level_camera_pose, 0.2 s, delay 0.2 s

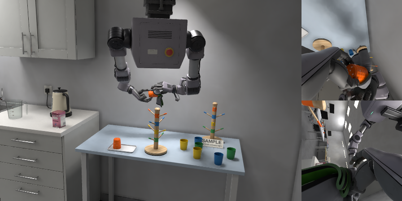R 39 384 2027, -91 31 27, -41 -58 -71, 62, tips 14 5 124, 24 82 125, 5 82 125, -11 40 66, -27 38 59. L 7 413 2052, 96 -25 -9, -23 -95 21, 42, tips 14 -18 125, 23 -75 125, 5 -75 126, -12 -43 56, -28 -40 50. Base. Camera 1568, 1 22 98, 100 -3 0
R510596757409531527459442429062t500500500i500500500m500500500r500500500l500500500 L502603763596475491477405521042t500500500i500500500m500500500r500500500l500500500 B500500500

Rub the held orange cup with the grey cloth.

R506596756409531527460442429059t502503501m500501500l500500499 L502603763596474491476405520028t502468492i499516496m500516495l500501500
